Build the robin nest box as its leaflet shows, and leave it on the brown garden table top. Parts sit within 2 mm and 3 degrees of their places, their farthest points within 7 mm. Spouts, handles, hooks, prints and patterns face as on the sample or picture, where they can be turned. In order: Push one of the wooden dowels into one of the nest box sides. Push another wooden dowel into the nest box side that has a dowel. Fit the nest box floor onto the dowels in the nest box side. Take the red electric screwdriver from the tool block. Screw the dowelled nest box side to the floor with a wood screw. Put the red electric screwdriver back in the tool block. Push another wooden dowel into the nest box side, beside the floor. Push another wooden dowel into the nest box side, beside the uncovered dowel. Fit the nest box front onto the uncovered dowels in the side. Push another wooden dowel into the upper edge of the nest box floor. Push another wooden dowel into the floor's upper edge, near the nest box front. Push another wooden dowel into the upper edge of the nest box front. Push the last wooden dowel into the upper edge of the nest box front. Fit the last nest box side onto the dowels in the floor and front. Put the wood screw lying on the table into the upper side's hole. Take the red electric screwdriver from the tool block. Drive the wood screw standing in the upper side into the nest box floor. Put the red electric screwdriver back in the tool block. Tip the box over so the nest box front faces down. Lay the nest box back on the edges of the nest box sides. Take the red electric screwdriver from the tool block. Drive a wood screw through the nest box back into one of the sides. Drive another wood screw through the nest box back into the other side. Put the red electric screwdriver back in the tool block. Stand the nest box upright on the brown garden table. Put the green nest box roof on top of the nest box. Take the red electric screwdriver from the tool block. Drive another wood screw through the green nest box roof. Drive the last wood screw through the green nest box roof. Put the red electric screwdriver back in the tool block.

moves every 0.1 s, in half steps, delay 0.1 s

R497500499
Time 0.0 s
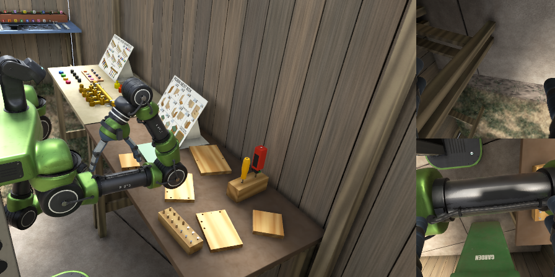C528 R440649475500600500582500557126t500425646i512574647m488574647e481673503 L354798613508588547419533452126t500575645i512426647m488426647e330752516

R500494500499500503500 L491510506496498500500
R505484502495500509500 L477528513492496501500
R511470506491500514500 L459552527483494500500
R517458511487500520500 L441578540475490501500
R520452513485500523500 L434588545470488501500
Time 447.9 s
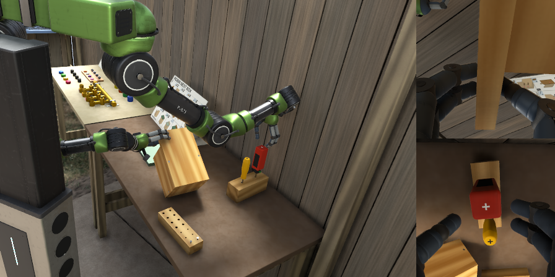C528 R576665566500600502563501422054t500464645i512535646m488535646e515627505 L472671561583501556465579551011t500514644i512486645m488486645e346663506

L538474432535476523500
L546480430534478525500
L552484430534478527500
L560490429533480530500
L564496428534484532500
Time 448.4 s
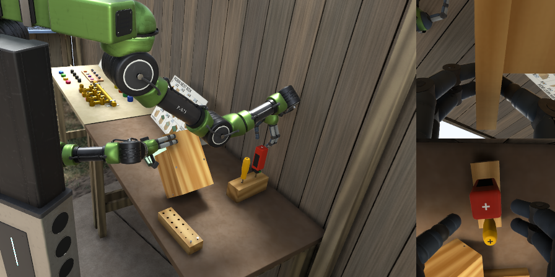C528 R576665566500600502563501422054t500464645i512535646m488535646e515627505 L480667548574500567446560560011t500514644i512485645m488487645e360662506

L568504428535488534500
L571514429535492534500
L572522431534494536500
L571532434534496536500
L568540439532496539500t500465476i500533483
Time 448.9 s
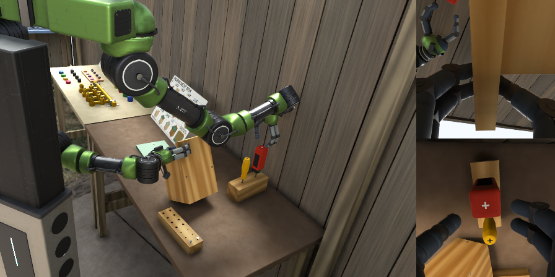C528 R576665565501600502563501422054t500464645i512535646m488535646e515627506 L494666534570498571434534566011t500513643i512484645m488486645e380658501

L564546445532498537500
L554542457528498532500
L538536461521498526500
L523530472515498522500t500467478i500534481m500533482
L513526480511498517500
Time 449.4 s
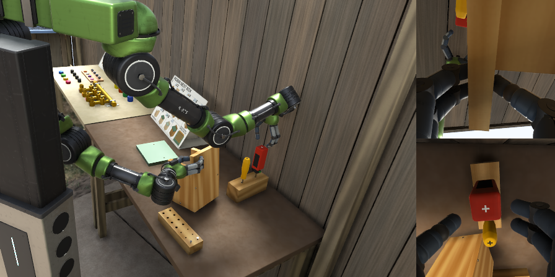C528 R577665566500600502563501422054t500464645i512535646m488535646e515627506 L506672524570498572429509570011t500512642i512484646m488485645e398649494

L508522488508498514500
L504516494
L502510499503498507500
hold
hold
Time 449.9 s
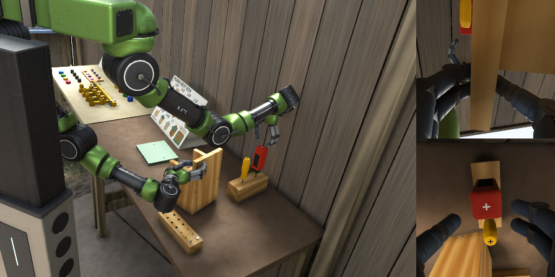C528 R576665566500600502563501422054t500464645i512535646m488535646e515627506 L509675521570499572428500570011t500512642i512484646m488485645e404644491

hold
hold
L496496500500500500500
hold
hold
hold
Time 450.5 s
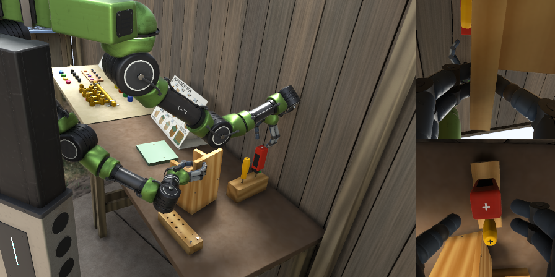C528 R576665566500600502563501422054t500464645i512535646m488535646e515627506 L509675520570499571429500570011t500513643i512484646m488485645e405644490

L496498500t500471483i500530484m500529485
Lt500487494i500513495m500513495
Lt500501500i500499500m500500501
Lt500502500i500498500m500498500
Lt500502500i500497500m500497500
Lt500503500i500497500m500497499
Lt500508501i500494500m500494500
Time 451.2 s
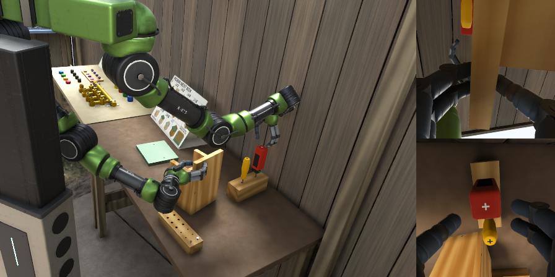C528 R576665565500600502563501422054t500464645i512535646m488535646e515627506 L509675520570499572428500570017t500516643i512481646m488481646e405644490

Lt500508502i500494500m500493500
Lt500507502m500495501
Lt500505501
hold
hold
hold
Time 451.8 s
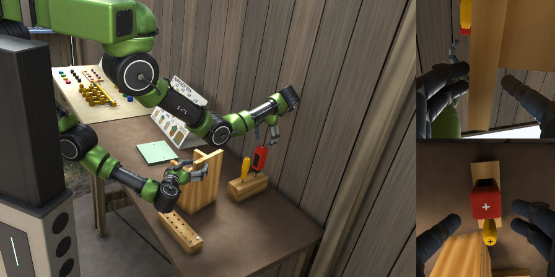C528 R576665566500600502563501422054t500464645i512535646m488535646e515627506 L509675520570500572428500570035t500526645i512474646m488474647e405644490

R481492507495502504500t500497500i500503500m500503500 L480500487t500503501i500497501m500498500
R463484516488502509500t500488500i500511500m500511500 L460502470498498501500t500512501i500489501m500489500
R437476531477504513500t500487500i500512500m500512500 L436504446t500517500i500483500m500483500
R416468544470504516500t500491500 L416504434497500499500
R402466562464506512500i500505500 L402506446491500493500
R394468574462508506500 L390512472482502488500
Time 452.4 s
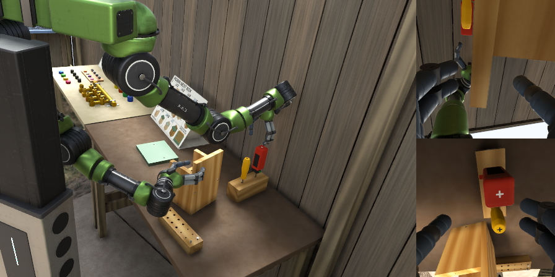C528 R569663569495600493562497421077t500452645i512546646m488546646e514626510 L502676514569501572428500569064t500541646i512460647m488460647e398648489

R390474582461508498500 L382520506473502481500
R389484584461506489500 L375526532465502475500
R389498584467504481500 L371528544460502470500
R392510581474502478500 L373528550460502470500
R403518564485504484500 L385524545464500473500
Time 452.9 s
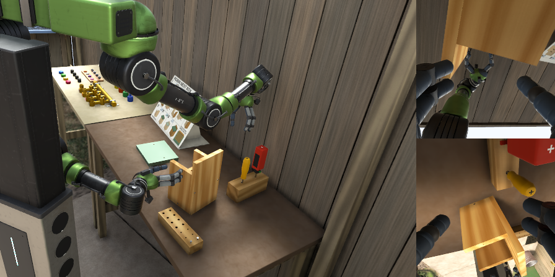C528 R549659583495595468558476422079t500451645i512548646m488547646e505621524 L480680514571504571430521569069t500544645i512457646m488457647e375659496

R419520545495506493500 L403520538470500478500
R447516523 L436512523479500485500
L464506512
L486502503
R496500500501500502500
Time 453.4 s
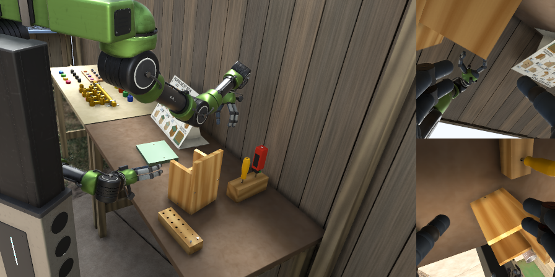C528 R535662592500593462554468422079t500451645i512548646m488547646e496623529 L463684520572507569435543563069t500544645i512457646m488457647e356663504

hold
hold
hold
B500502497
B501504491
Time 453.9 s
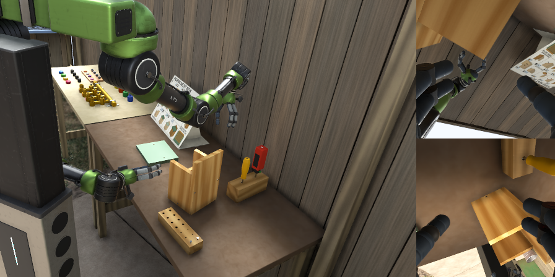C528 R534662592500593463554469422079t500451645i512548646m488547646e496623529 L463684520572508569435544563069t500544645i512457646m488457647e355663504

B502508483
B503511475
R496498500 B504514468
B505516462
B505519456
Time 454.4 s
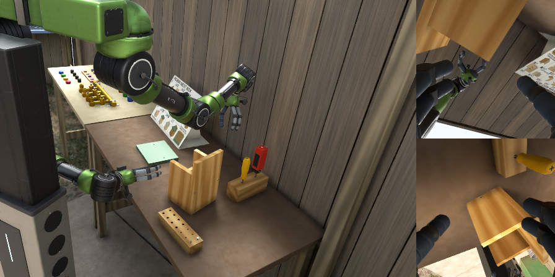C528 R539662585497593463549469418079t500451645i512548646m488547646e496623525 L463684518576508564440544567069t500544645i512457646m488457647e354663510

B506522450
B507525443
B508528438
B508530433
B509531429
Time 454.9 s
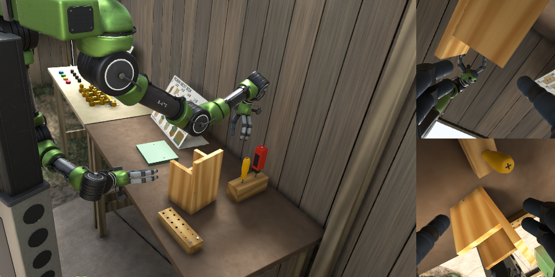C528 R549662563490593464533469411079t500451645i512548646m488547646e496623513 L461684512587508549453543577069t500544645i512457646m488457647e353663524

B510533424
B511534420
B512536417
B512537415
B512538413
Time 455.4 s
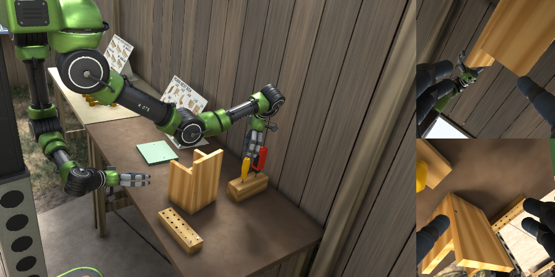C528 R556662530481593468507469405079t500451645i512548646m488547646e491623495 L458684504597508523476543587069t500544645i512457646m488457647e357663545

B512538412
B512539411
B512539411
B512538411
B513538412
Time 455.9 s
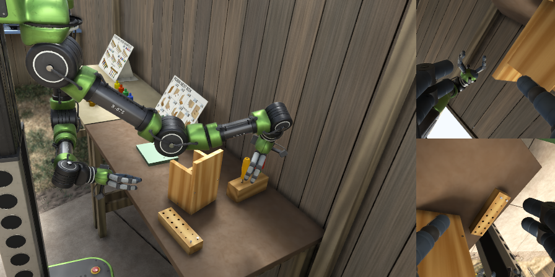C528 R552662491472593476477469408079t500451645i512548646m488547646e480623478 L451684497599508492504544590069t500544645i512457646m488457647e368663567

B512537414
B512537416
B511535419
B510534422
B509532426
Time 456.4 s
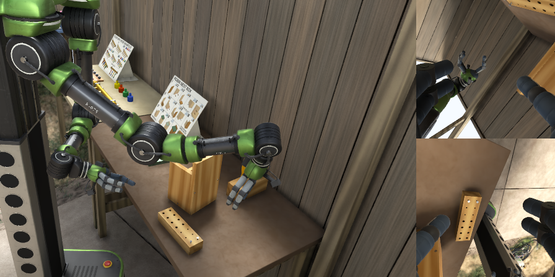C528 R535662452465593486448469421079t500451645i512548646m488547646e461623463 L442684492591508459534544583069t500544645i512457646m488457647e388663587

B509530430
B509528435
B508526441
B507524446
B506521452
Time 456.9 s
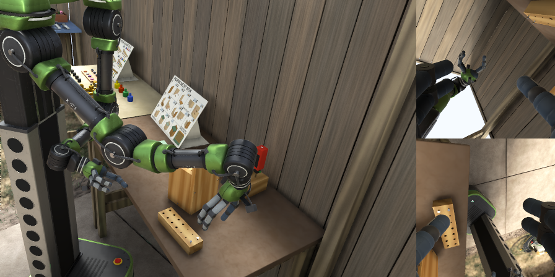C528 R518662431463593494432469434079t500451645i512548646m488547646e450623459 L435684490580508441551544574069t500544645i512457646m488457647e402663593

B505518458
B504515465
B503512472
B502509480
B501506487
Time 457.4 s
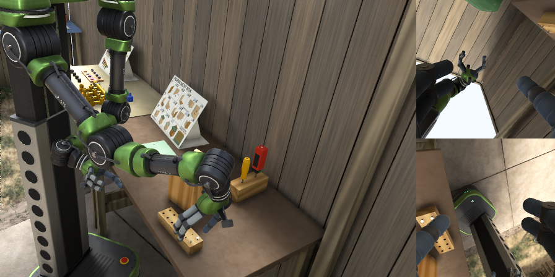C528 R504662420463593499423469444079t500451645i512548646m488547646e440624457 L431684490571508430561544566069t500544645i512457646m488457647e412663597

B500503493
hold
hold
hold
hold
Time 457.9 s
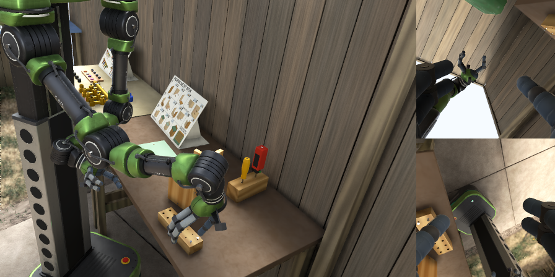C528 R501662418463593500422469446079t500451645i512548646m488547646e439624456 L430684490569508428563544565069t500544645i512457646m488457647e414663597

hold
L516486509492492501500
L536470516483484500500
L565450524470472501500
R498498507 L587436535460464503500
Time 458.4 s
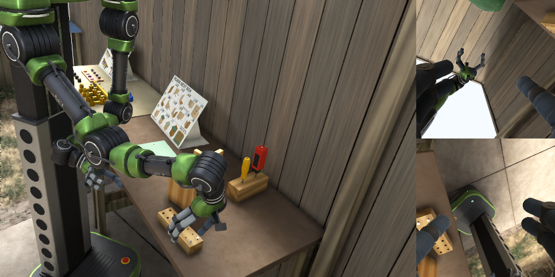C528 R501662418463593500422469446079t500451645i512548646m488547646e439623456 L432683490571506430561546565069t500544645i512457646m488457647e414663597

R499500526500498500500 L604426545454456503500
R502504553498494501500 L611422558449452503500
R500510588497490499500 L612422568449450501500
R497516617499486496500 L612426576448448499500
R490524639499484492500 L608430584447446497500
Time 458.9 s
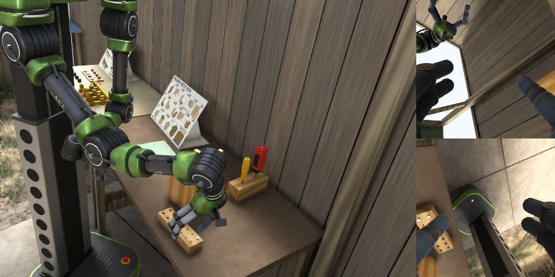C528 R502663424463593499423469444079t500451645i512548646m488547646e438627460 L451669499587490452542565563069t500544645i512457646m488457647e415663599

R483530648500484489500 L604434590447446497500
R473534650501482487500 L600436596447446497500
R464534649503480486500 L596440602447446497500
R455534649507478484500 L594444607447446495500
R450532646508476482500 L591448611444446494500
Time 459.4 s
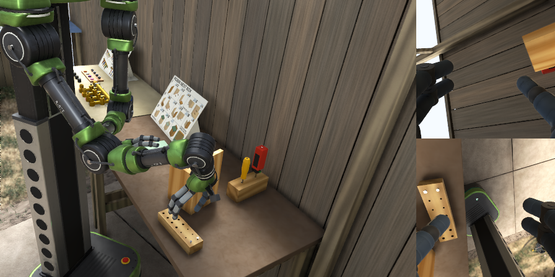C528 R498669450470595495428474436079t500451645i512548646m488547646e429642476 L471656517597478491524584549069t500544645i512457646m488457647e416663599

R443532645510476481500 L588452616443446492500
R440528644511474479500 L584456620442446490500
R438526643513474480500 L577462625444444490500
R436522643515472477500 L570466629444444490500
R436518643517470478500 L563472632446444489500
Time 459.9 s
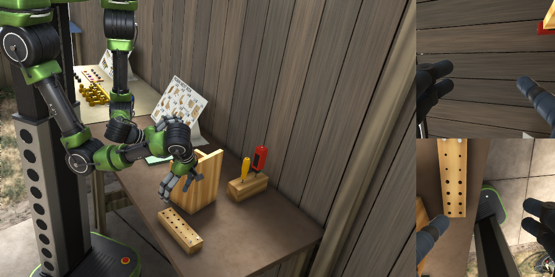C528 R488675478483599497437487424079t500451645i512548646m488547646e412655489 L488647540591477534516596522069t500544645i512457646m488457647e417663600

R438514643519466477500 L557478634446444489500
R440512644521464477500 L550484637448444488500
R443512645523462476500 L543488638448444488500
R450512646524462478500 L535494639448444488500
R455514649524460480500 L527498640448444488500
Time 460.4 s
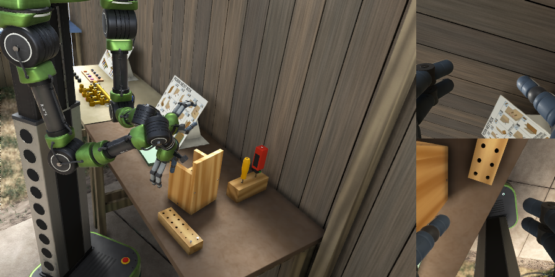C528 R475678508500600508457507410079t500451645i512548646m488547646e389662498 L499643570567492574522597491069t500544645i512457646m488457647e418663600

R466518649525458482500 L519502641449442486500
R473524650524456484500 L512506641449442486500
R483532648523456489500 L505510640449442486500
R492540649522456491500 L498514638449442486500
R499546646519458493500 L491518637451442485500
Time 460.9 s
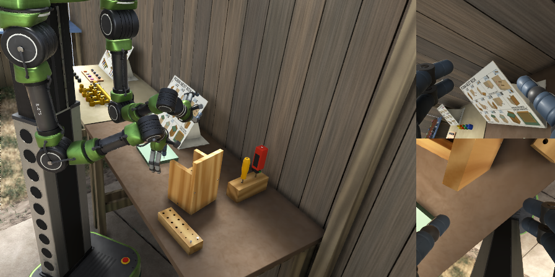C528 R470682534506597522482523404079t500451645i512548646m488547646e383663500 L502644595538513592537589472069t500544645i512457646m488457647e418663600

R504550647517458495500 L482520636451442485500
R508552645514460497500 L475524634451442485500
R508554645511460500500 L466528632451442485500
R508554645507462502500 L456532629451442485500
R504554647505462502500 L446536626451442485500
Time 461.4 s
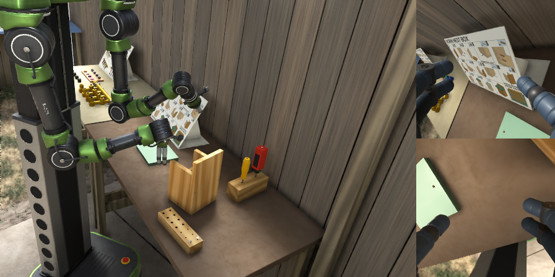C528 R470691562500594533509533406079t500451645i512548646m488547646e390662504 L498649621505541591558573464069t500544645i512457646m488457647e419663601

R499552646503462501500 L435540620450442487500
R493550647501462502500 L427544615449444486500
R485546648499462503500 L421550611450446481500
R479542644499464503500 L419556607450446477500
R475544624499468503500 L417562599452448471500
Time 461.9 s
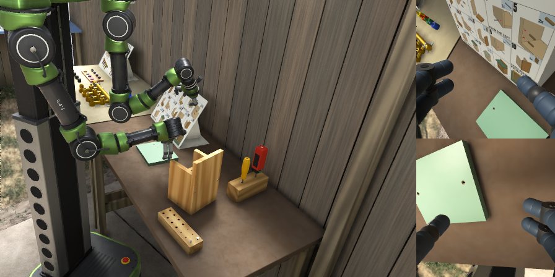C528 R469702590490594533532534412079t500451645i512548646m488547646e404657515 L485658644479570569578554468069t500544645i512457646m488457647e416663602

R475548596499476503500 L412570588453448467500
R482550559498484501500 L408582573454448464500
R488548529 L403592555456448464500
R493536509 L401602532458448463500
L401610511459446462500
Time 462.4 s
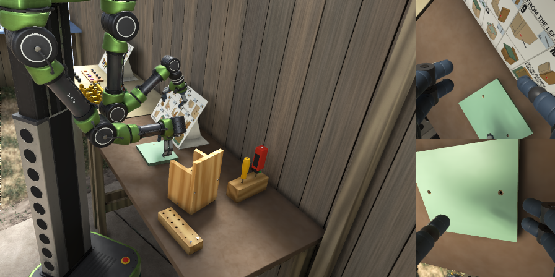C528 R465711608483594529545534417079t500451645i512548646m488547646e413651527 L469673659478591535595528485069t500544645i512457646m488457647e408662595

L403618489462446463500
L409620471465446466500
L416620451469448471500
L425618439473450476500
L439610438478458483500
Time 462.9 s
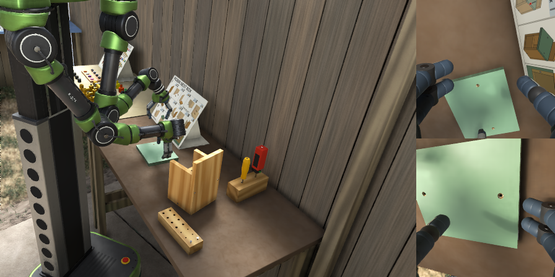C528 R465714609484594529546534418079t500451645i512548646m488547646e414650528 L452696657495600505599505516069t500544645i512457646m488457647e404658574

L455598447485468489500
L473582463491480493500
L486566480
L493542492
L495522498
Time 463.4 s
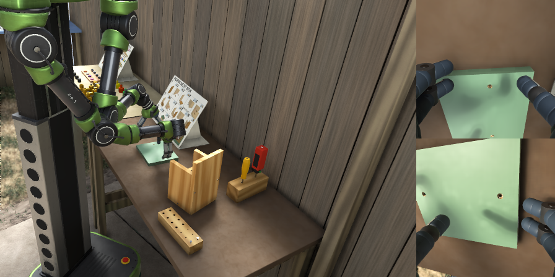C528 R465714609484594529545534418079t500451645i512548646m488547646e414650528 L444715648504600494593499536069t500544645i512457646m488457647e407653561

hold
hold
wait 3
R497500497 L497500497
R496500495 L496500495
hold
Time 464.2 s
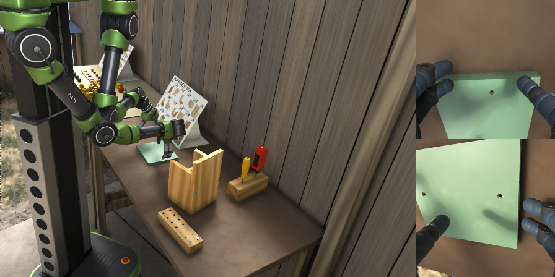C528 R465714609484594529545534418079t500451645i512548646m488547646e414650528 L444718647504600494593499536069t500544645i512457646m488457647e407653560

hold
hold
R497502499 L497500499
R496514501502500499500 L496514500
R496528501 L494530500
R496536501 L494538500
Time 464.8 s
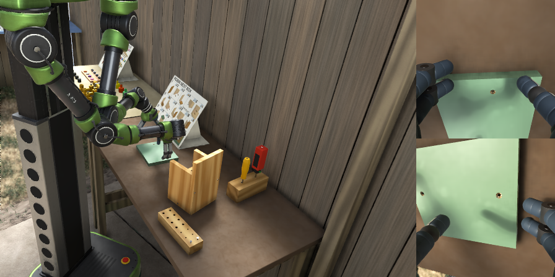C528 R465714608484594530545534418079t500451645i512548646m488547646e413650527 L444718647504600494593499536069t500544645i512457646m488457647e407652560

R496536501502500499500 L496540500498500501500
R498532501 L496534501
R497526499 L497526499
R497516499 L497516499
R496508501 L499508496
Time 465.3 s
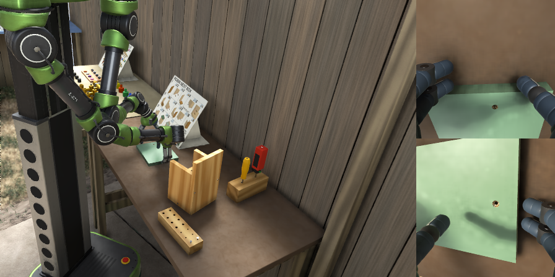C528 R465721609484594531545535418079t500451645i512548646m488547646e415649529 L443725647503600493593499536069t500544645i512457646m488457647e408653562

R495502504 L500502494
R494498507 L501500491
R493498509 L502500488
R493498509 L502500488
R492498507 L502498488
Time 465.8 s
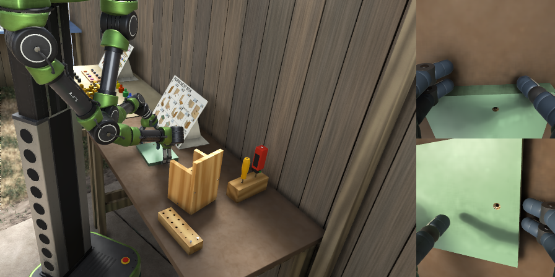C528 R464722609484594531545535418079t500451645i512548646m488547646e415649529 L444726646503600493593499536069t500544645i512457646m488457647e407653561

R494498507 L503498490
R493498505 L504498488
R493498505i500498501m500498501 L504498488
Ri500496501
Ri500494501m500495501
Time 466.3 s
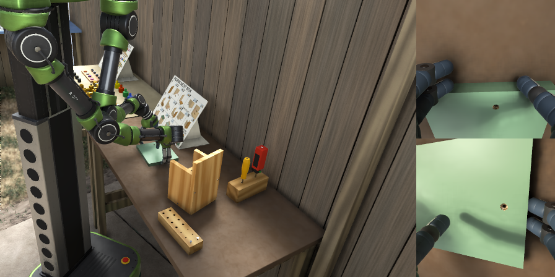C528 R464722611484594530545534418083t500451645i512552646m488552646e415649530 L444726645503600494593499536069t500544645i512457646m488457647e406652560

Ri500492501m500493501
Rm500491501 Lt500501500
Ri500490500m500490501
Ri500489500 Lm500500499
Ri500489500m500489501 Lt500501501
R493500505i500488501m500488501
hold
Ri500487500m500487500 Lt500501500
Ri500487500 L499500492
Ri500487500m500487500
R493496505i500487500m500487500 L499498492m500501500
R493486505i500486500m500487500 L501486491
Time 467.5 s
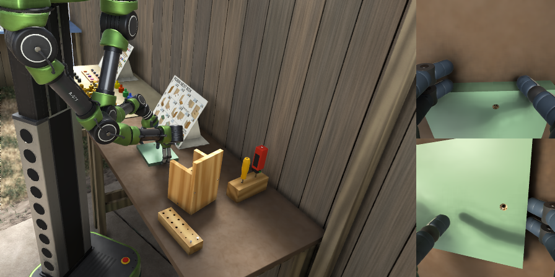C528 R464722610484594530545533417082t500451645i512550646m488550646e415649530 L445726645503600494593499536070t500544646i512457646m488457646e405652560

R496468506m500486500 L503470492500502500500
R497440510503504501500i500486500 L510440498500506500500
R499412513503510501500i500485500 L515414505498510501500m500501501
R500390517503514501500m500485500 L521392511498516501500t500502499
R502376521503518501500i500485500m500485500 L527380515497520499500
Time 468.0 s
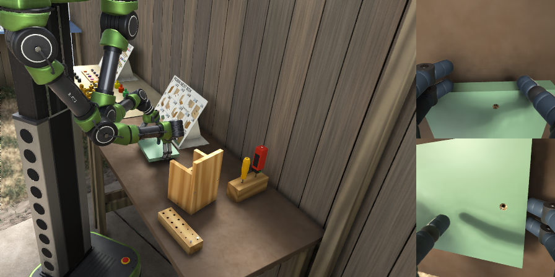C528 R464714611485594530543534416081t500451645i512550646m488550646e413650528 L446718646503600495594499534070t500544646i512457646m488457647e404652560

R502370523503520501500i500485500m500485500 L533374517497522499500
R502368523503522501500i500485500m500485500 L537372518497524499500
R504366520503524501500i500484500 L541370516497526499500
R506366515504528500500m500484500 L547370510497528499500
R509372501504532500500 L556376495498534501500
